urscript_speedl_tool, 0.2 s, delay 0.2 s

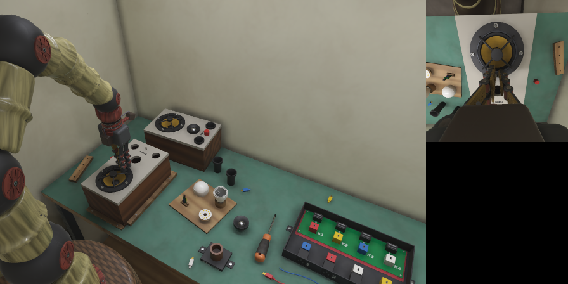R -322 799 809, 0 100 0, -87 0 48, 8. Base. Camera 954, 0 65 76, 100 0 0

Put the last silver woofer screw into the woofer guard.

speedl(in_tool([-0.006, 0.012, 0.000, 0.00, 0.00, 2.15]), a=5)
rq_move(254)
set_base([0.000, 0.000, 0.00])
